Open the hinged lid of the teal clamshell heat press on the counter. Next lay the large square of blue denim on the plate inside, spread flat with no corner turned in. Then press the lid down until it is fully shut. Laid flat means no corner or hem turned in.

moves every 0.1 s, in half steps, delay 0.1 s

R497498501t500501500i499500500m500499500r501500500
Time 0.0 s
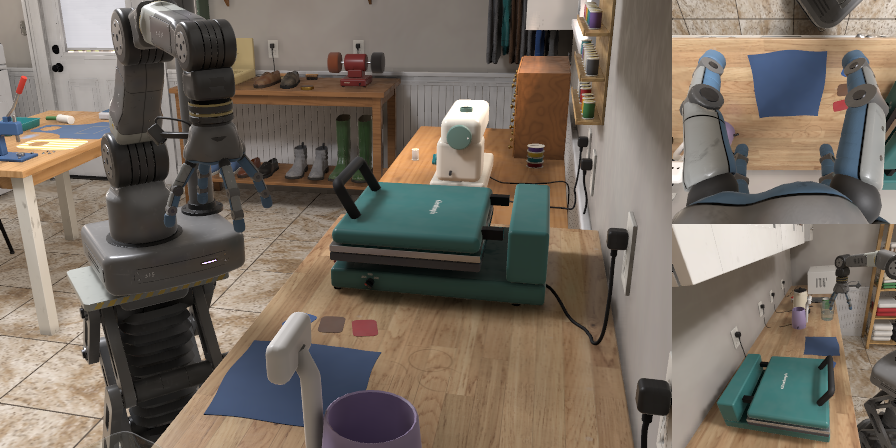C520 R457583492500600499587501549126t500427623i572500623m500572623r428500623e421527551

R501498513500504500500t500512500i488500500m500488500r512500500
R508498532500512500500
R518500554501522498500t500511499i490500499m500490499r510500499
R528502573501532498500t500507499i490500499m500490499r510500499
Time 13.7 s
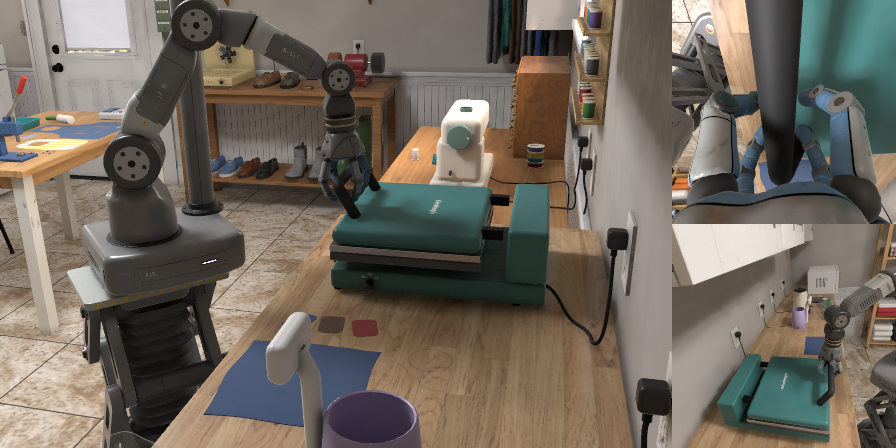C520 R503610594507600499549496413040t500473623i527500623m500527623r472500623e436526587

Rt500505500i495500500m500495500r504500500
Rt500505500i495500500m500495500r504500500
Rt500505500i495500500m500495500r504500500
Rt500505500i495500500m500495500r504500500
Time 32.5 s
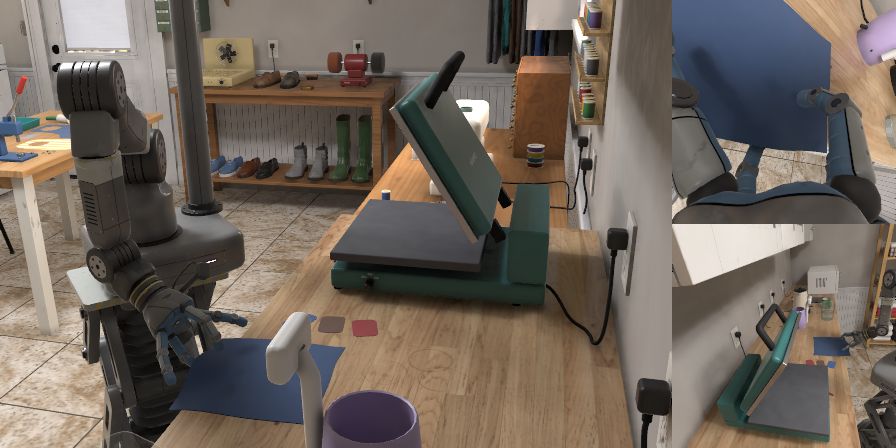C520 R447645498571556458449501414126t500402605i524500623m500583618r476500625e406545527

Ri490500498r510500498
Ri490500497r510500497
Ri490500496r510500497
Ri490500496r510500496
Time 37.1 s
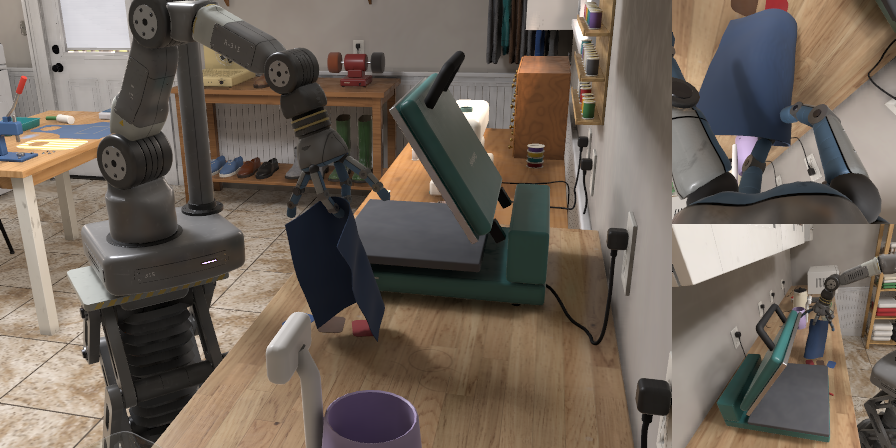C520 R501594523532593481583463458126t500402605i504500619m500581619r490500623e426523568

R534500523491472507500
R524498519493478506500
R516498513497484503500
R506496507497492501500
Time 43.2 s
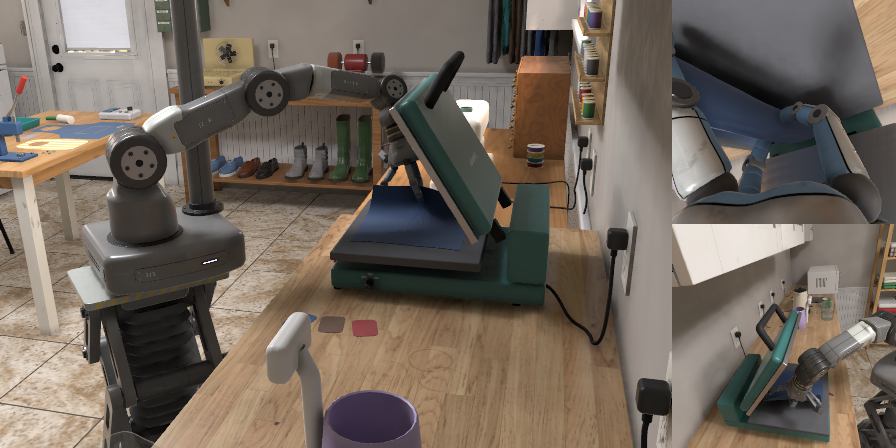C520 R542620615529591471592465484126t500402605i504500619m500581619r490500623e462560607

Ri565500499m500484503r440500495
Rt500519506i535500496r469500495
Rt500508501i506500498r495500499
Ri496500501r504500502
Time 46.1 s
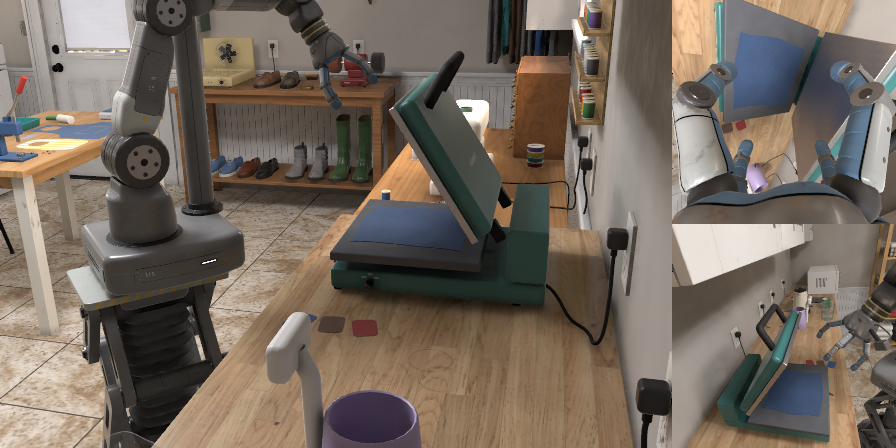C520 R508564623554583486557452433110t500438623i562500623m500562623r438500623e419520594

hold
hold
R509488484500502496500t500511500i488500500m500488500r511500500
R524478469502504490500
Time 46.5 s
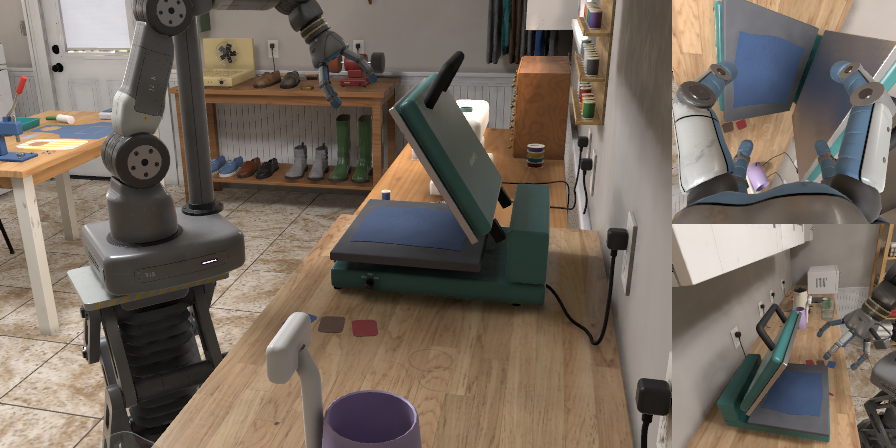C520 R508564623554583485556451433110t500438623i562500623m500562623r438500623e420520594

R538468451503506484500i488500500m500488500r511500500
R550458439504508480500t500505500i488500500m500488500r511500500
R558454431505508478500t500504500i488500500m500488500r512500500
R559454429504510476500t500505500i489500500m500488500r512500500
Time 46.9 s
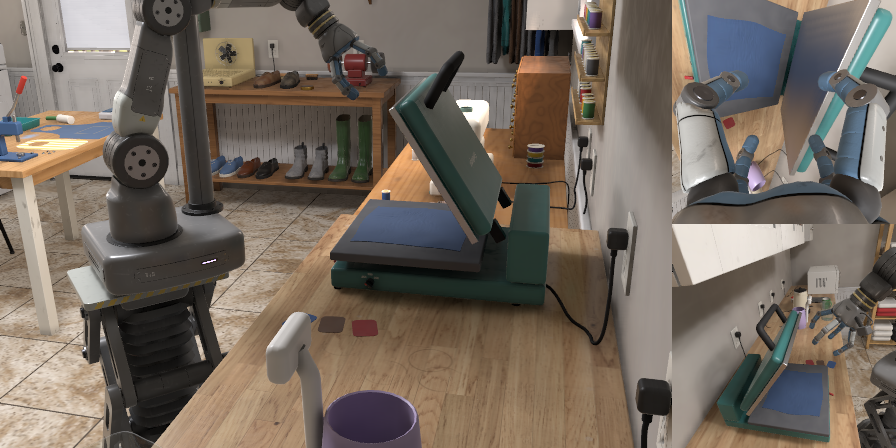C520 R516557614562577484548447430086t500449623i548500623m500548623r450500623e420520592

R558454431504510476500t500507500i495500500m500495500r505500500
R558452431504510476500t500508500i496500500m500496500r505500500
R558454431503510477500t500503500i498500500r502500500
R560458432503510477500t500506499i487500497m500487497r513500497
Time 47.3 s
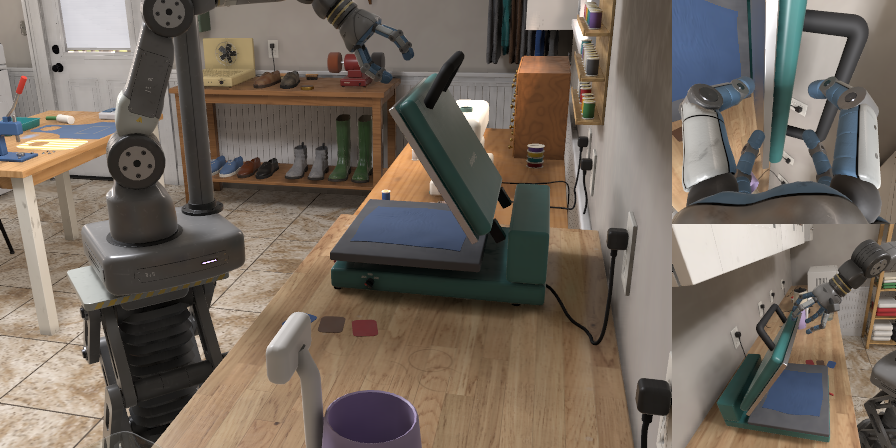C520 R529547598573566482533443425069t500457623i539500623m500539623r460500623e423520589

R562474442502508481500t500504500i499500500m500499500r502500500
R564492451502506486500t500508499i491500498m500491498r510500498
R566510463502504490500t500502501i505500501m500505501r496500501
R561522474501502494500
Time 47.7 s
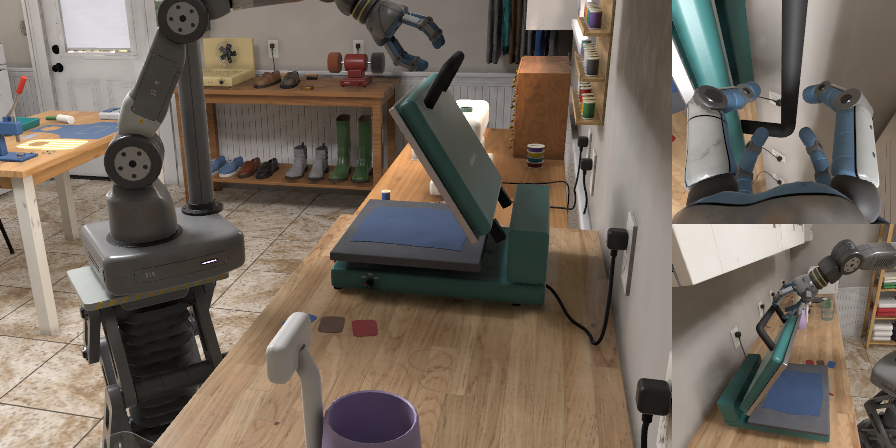C520 R544542585580556479521441422056t500463623i533500622m500533622r467500623e432524587

R556530481
R552532485
R542530488
R532524487r498500500
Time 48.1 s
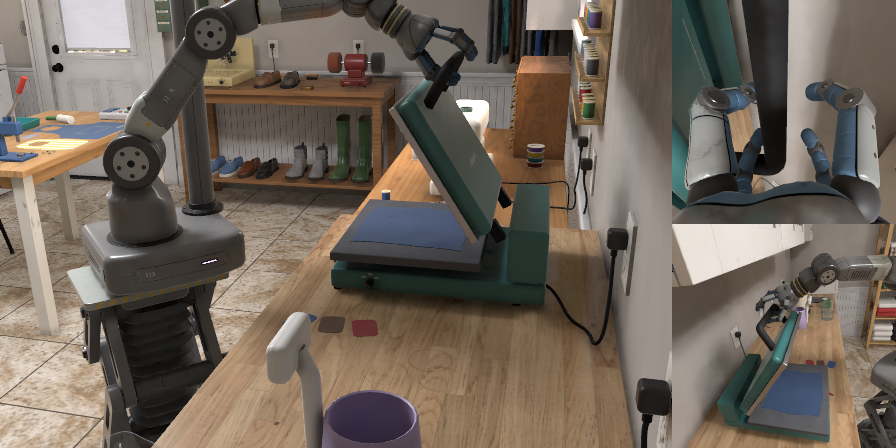C520 R557548581581554478519441422060t500463623i536500623m500536623r465500623e444531587

R516512487r497500500
R505504489
hold
Rr496500500
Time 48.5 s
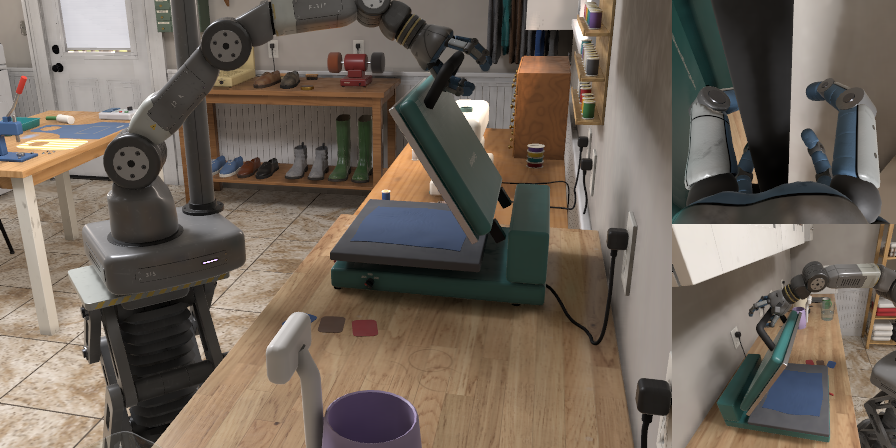C520 R562552580581554477518441422060t500463623i537500623m500536623r465500623e449535587

R491498496t500507499i494500500m500494500r505500500
R476504501502498505500t500513499i488500500m500488500r512500500
R456512505503498512500t500513500r512500500
R434520513505498519500t500507500i490500500m500490500r505500500
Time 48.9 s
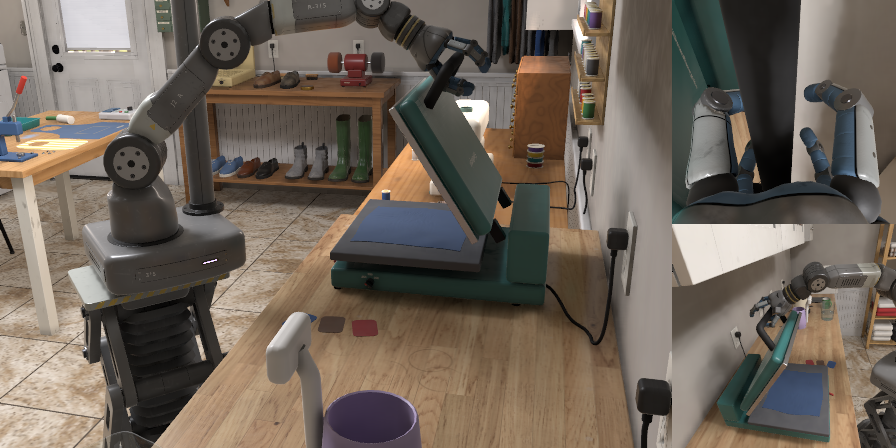C520 R561552580580555478519441421050t500469623i532500623m500532623r470500623e447534587

R420530518505498524500t500504500i495500500m500495500r503500500
R417538521506500527500t500501500i499500500m500499500
R416550523507500529500t500505498i492500497m500493497r508500497
R421554523508500527500t500509496i485500494m500485494r514500494
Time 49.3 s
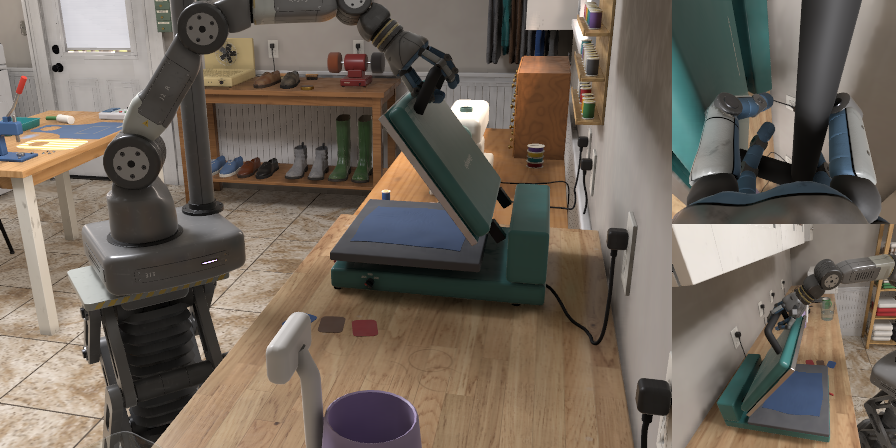C520 R546559583571568481528448419035t500477623i526500623m500525623r477500623e438527587

R423560522506500527500t500512494i481500491m500481491r518500491
R427564519505500528500t500508496i486500494m500486494r512500494
R431566518505500528500t500505499i492500498m500493498r506500498
R434568517508500527500t500490505i513500507m500513507r485500507
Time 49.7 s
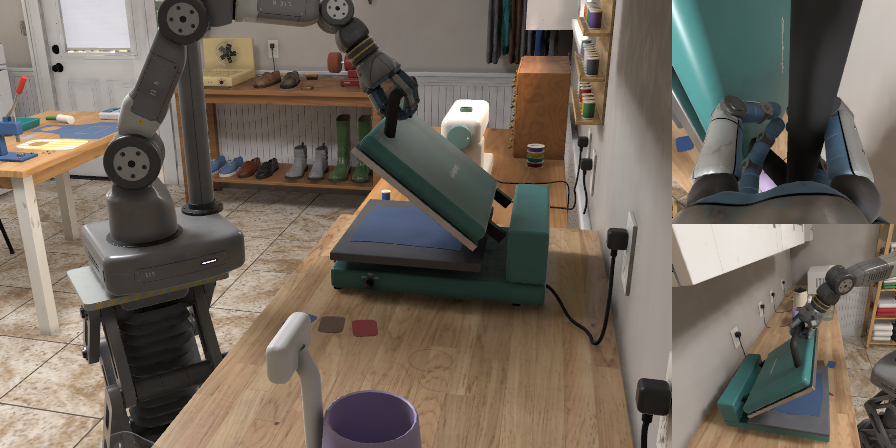C520 R530571587556581485537459417009t500488618i511500617m500510616r493500616e430523587

R436570516509500525500i517500509m500517509
R442570514507500525500t500491504i518500508m500518508
R447572512506500527500i512500504m500512504
R450574511506500527500
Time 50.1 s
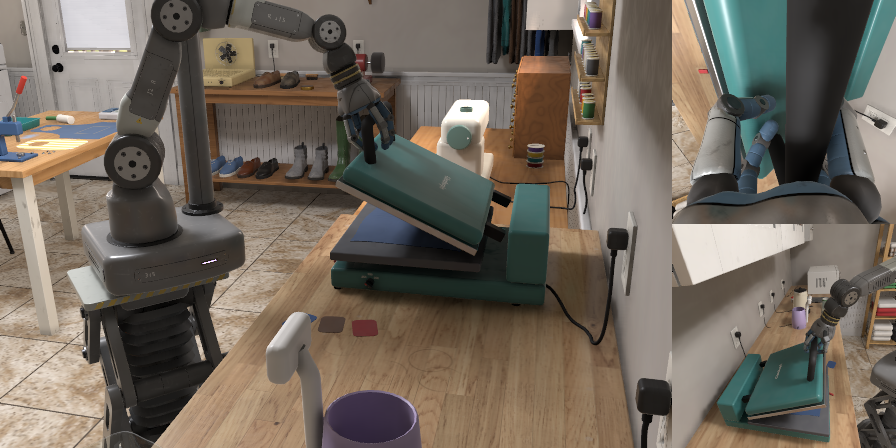C520 R517587591540591490544471415031t500479622i524500625m500524625r481500622e428522587

R454574511505500524500i497500498m500497498
R464564508505500519500t500497501i493500497m500493497
R471556507506500518500
R476548505504500515500
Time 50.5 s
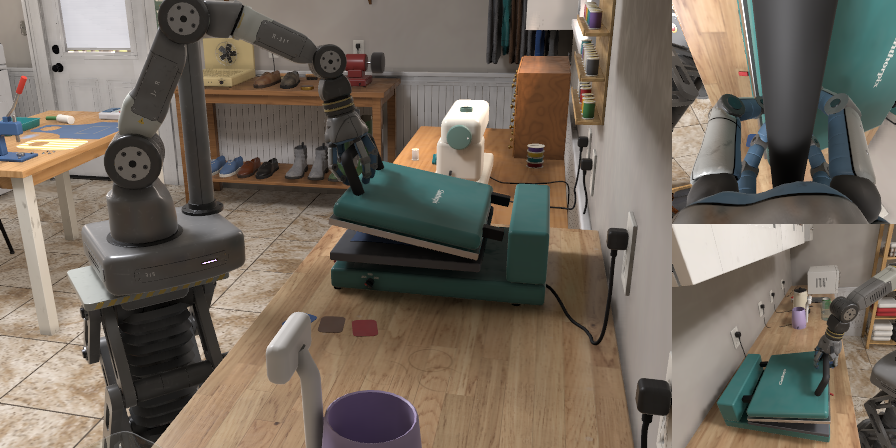C520 R507603594523597493548483414033t500480623i526500624m500526624r479500623e431523587

R481540503503500512500t500498501
R486534503504500511500t500500501i499500500m500499500
R488530502502500510500t500501500
R493522501
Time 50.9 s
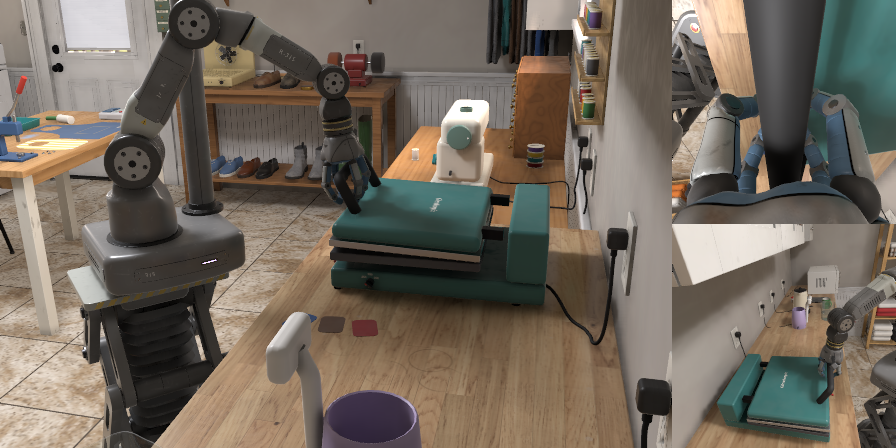C520 R503613595513599497549491413032t500477624i522500623m500522623r479500623e435526588

R496514500
R497516501
R498520499
R498522499
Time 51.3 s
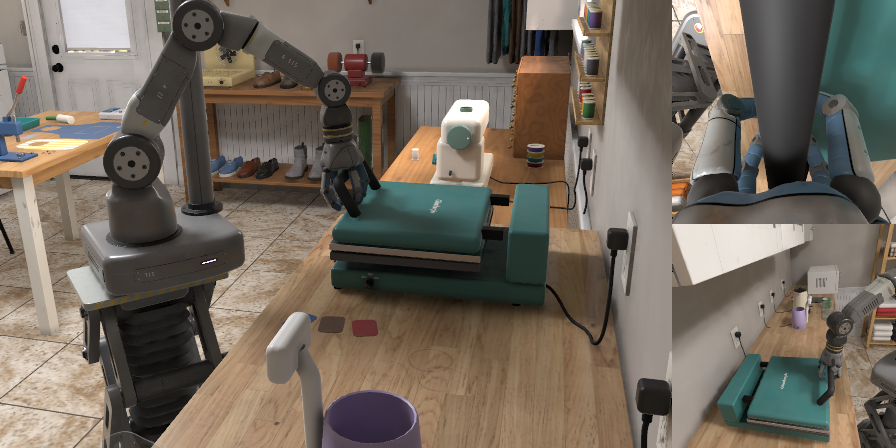C520 R503615595511599497549492413030t500478623i522500622m500522622r479500623e437526588

R498524499
Ri500500502m500500502
hold
Ri501500503m500500503
hold
R498522499t500493499i508500503m500508503r493500500
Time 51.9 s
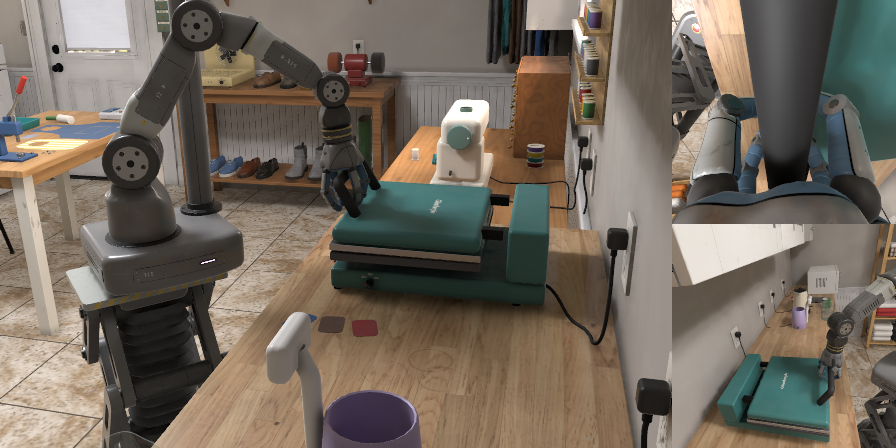C520 R503616595513599497549491413030t500478623i521500622m500522622r479500623e437527588

R496514498t500481500i523500503m500523503r481500501
R496502500t500481500i529500502m500528502r481500501
R496490500i532500501m500531501r486500500
R496480500i527500499m500525499
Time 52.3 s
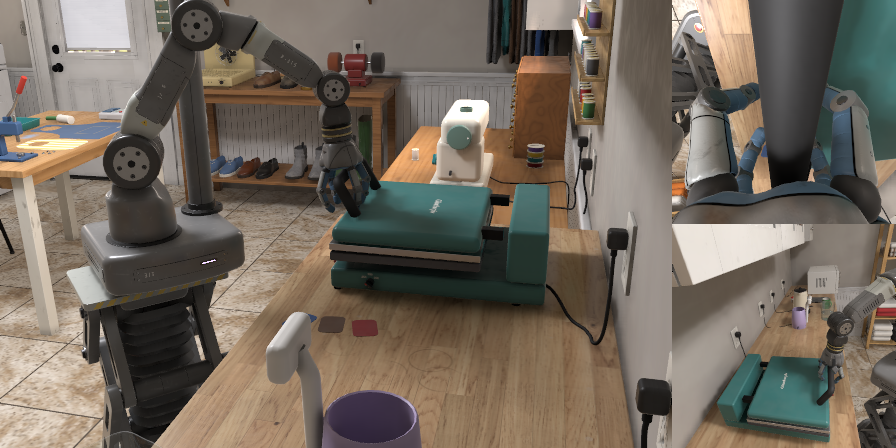C520 R502615595511599497549492413063t500461623i537500624m500538624r463500624e437526588

R496464500i507500499m500505499
R491450501i494500500m500494500
R489434500i489500500m500490500
R488418502i491500500
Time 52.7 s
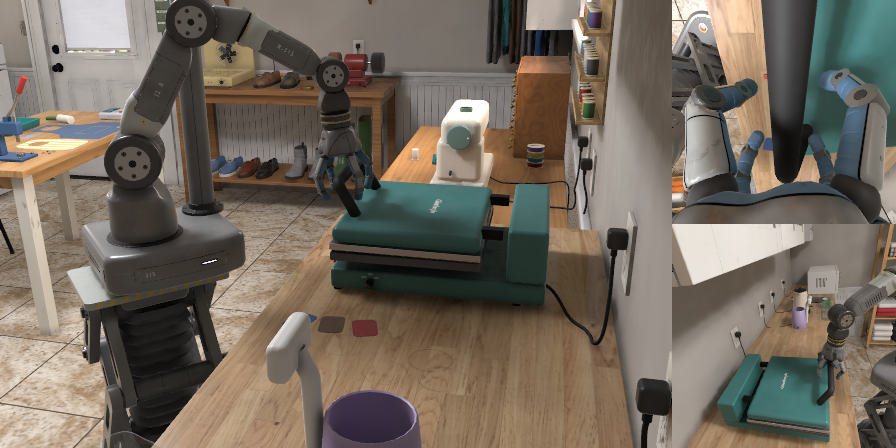C520 R502607595510599497549492413076t500458623i549500623m500548623r459500623e434525588

R486410503m500496500
R481406505m500498500
R473408508
R466414509
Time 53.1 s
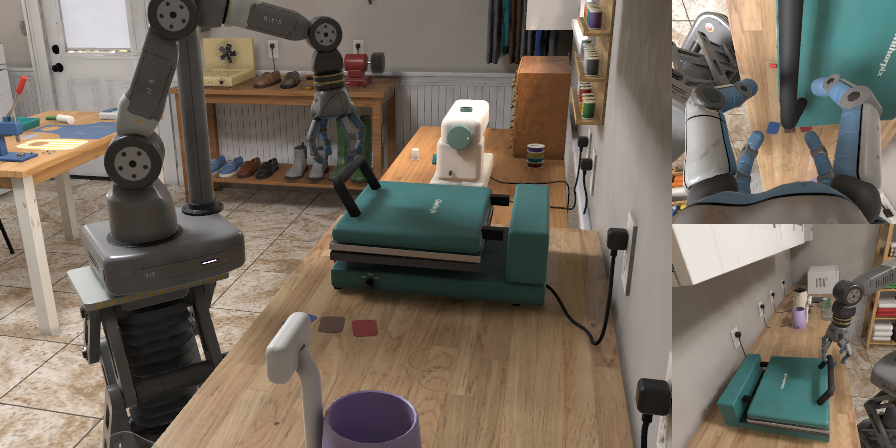C520 R498588596511599497549492413071t500458623i542500623m500542623r459500623e426521587

R466432507
R473454506
R486474503
hold
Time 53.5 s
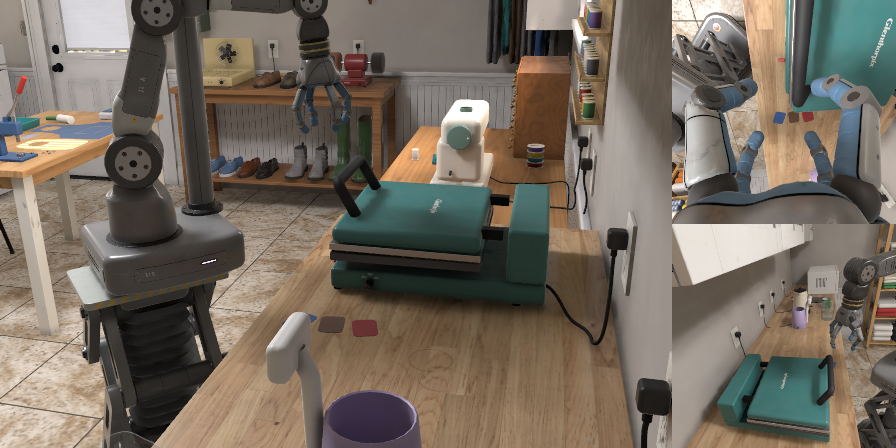C520 R492575598511599497549492413070t500458623i542500623m500542623r459500623e420519586

hold
hold
hold
hold
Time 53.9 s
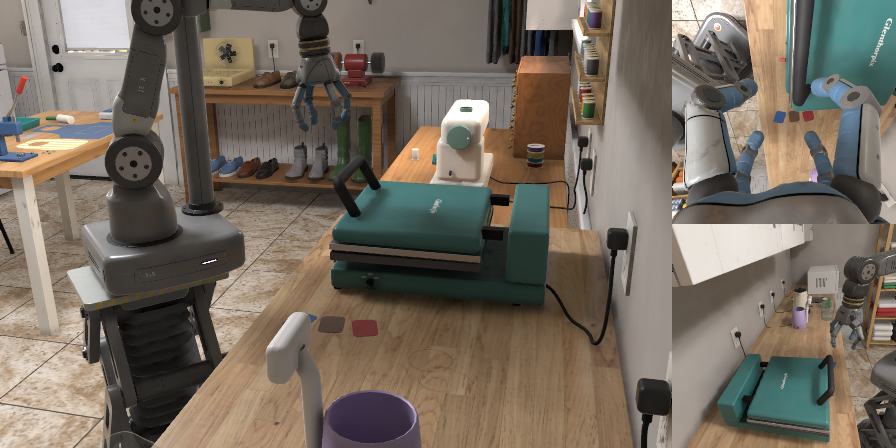C520 R492575598510599497549492413070t500458623i542500623m500542623r459500623e419519586

hold
hold
hold
hold
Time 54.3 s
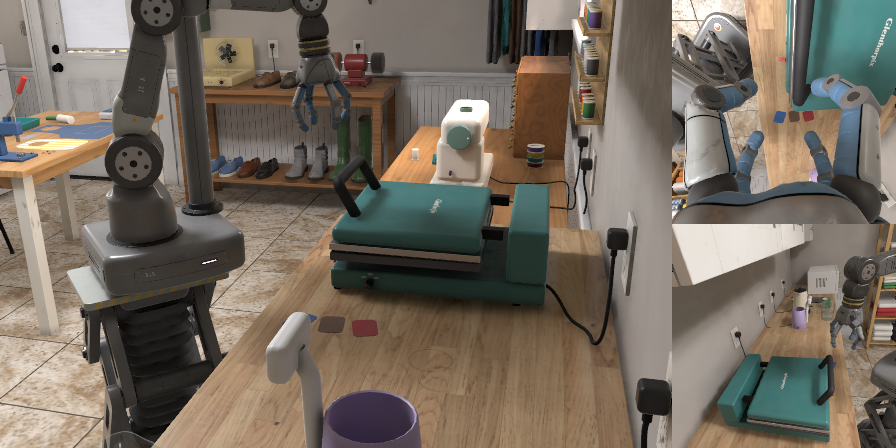C520 R492575598510599497549492413070t500458623i542500623m500542623r459500623e419519586

hold
hold
hold
hold
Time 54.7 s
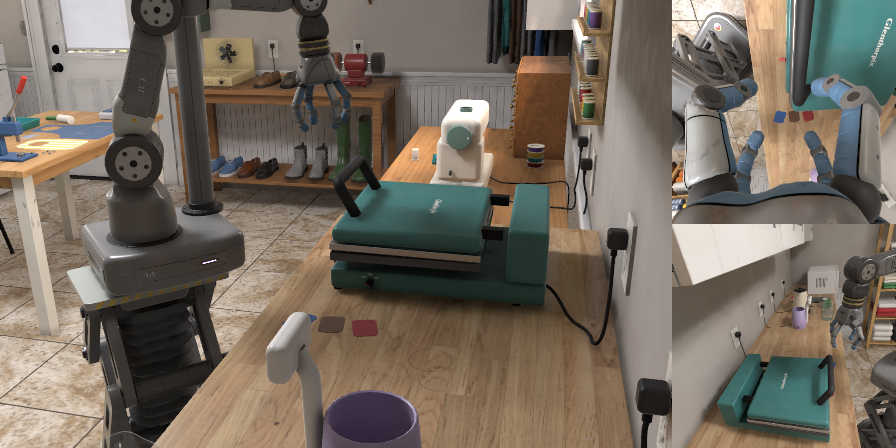C520 R492575598510599497549492413070t500458623i542500623m500542623r459500623e419519586

done
